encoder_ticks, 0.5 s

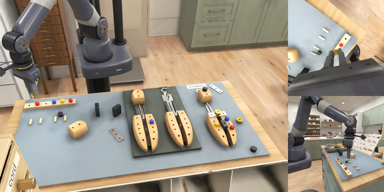R joints 45 35 85 0 60 5, 388 -327 118, 0 -1 -100, -76 -65 0, 17. Torso joints 541. Base. Camera 1285 -153 766, -72 25 -64, 32 95 1
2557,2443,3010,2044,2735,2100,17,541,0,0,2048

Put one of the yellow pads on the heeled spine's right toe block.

2359,2435,2994,2046,2761,2106,11,541,0,0,2048
